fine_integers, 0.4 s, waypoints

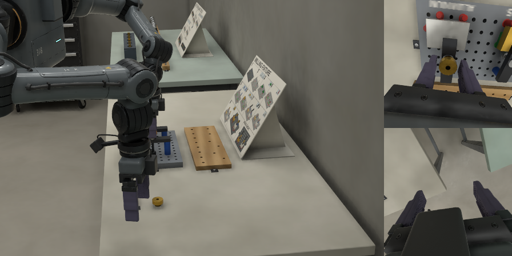R 401 -355 200, 0 0 -100, 0 -100 0, 94. L 289 318 107, 0 0 -100, -17 99 0, 42. Base. Camera 685 -1424 793, -14 92 -35, 99 14 -2
40098,-35526,19951,31415,-11,-6,9400,28900,31825,10696,-2670,31297,-74,4184,0,0,0

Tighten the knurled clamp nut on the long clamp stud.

40073,-35497,19961,31415,-11,-6,9400,28898,31829,10721,-2910,31263,-59,33,15,2,1
